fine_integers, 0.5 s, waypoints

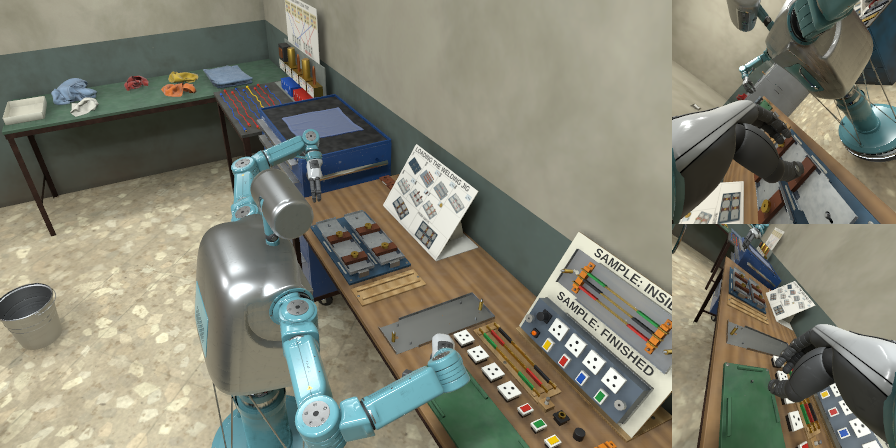R 391 -436 192, 15 21 -96, 55 79 26, 22, tips 15 29 124, 22 65 125, 4 65 125. L 393 427 195, -5 -24 -97, 20 95 -24, 41, tips 16 -19 124, 23 -75 126, 6 -75 125. Base. Camera -128 -1109 1198, 30 76 -57, 92 -39 -4
39124,-43649,19188,9075,28960,3854,2168,1485,2868,12401,2158,6549,12542,407,6523,12536,39274,42683,19483,-3234,-30785,3830,4114,1565,-1863,12426,2337,-7476,12550,609,-7479,12474,0,0,0

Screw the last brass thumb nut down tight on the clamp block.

39138,-43672,19171,9079,28966,3837,2208,1469,2874,12403,2155,6555,12541,404,6541,12543,38886,44192,19244,-1793,-30936,4056,4150,1544,-1857,12425,2335,-7456,12548,565,-7483,12468,4,-5,-3
